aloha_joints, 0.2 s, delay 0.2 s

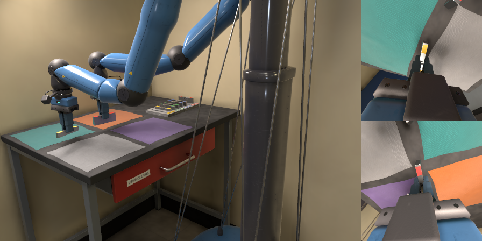R joints -40 39 57 0 -96 -43, 526 152 868, 0 0 -100, 99 -14 0, 12. L joints 12 18 89 0 -107 -92, 534 316 855, 0 0 -100, -98 -19 -1, 11. Torso joints 688. Base. Camera -507 885 1210, 62 -73 -29, -77 -64 -3
[0.216, 0.319, 1.555, -0.001, -1.868, -1.601, 0.12, -0.690, 0.685, 0.991, -0.002, -1.678, -0.744, 0.12, 0.688, 0.000, 0.000, 0.000]

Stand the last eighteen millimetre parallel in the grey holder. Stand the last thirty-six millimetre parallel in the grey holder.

[0.088, 0.298, 1.591, 0.003, -1.890, -1.247, 0.00, -0.595, 0.546, 1.244, 0.000, -1.790, -0.569, 0.00, 0.688, 0.000, 0.000, 0.000]
